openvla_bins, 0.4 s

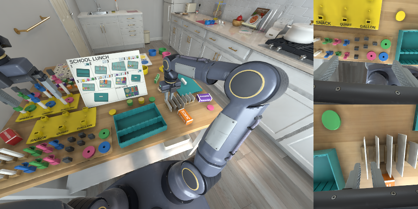R 73 -43 642, 1 66 75, 93 -27 23, 20. L -396 -20 344, 0 66 75, 95 -24 21, 110. Base. Head -19 49. Camera 543, 0 -66 -75

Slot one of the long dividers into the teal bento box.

129 137 138 126 127 129 47 128 128 128 128 128 128 255 128 128 128 128 128
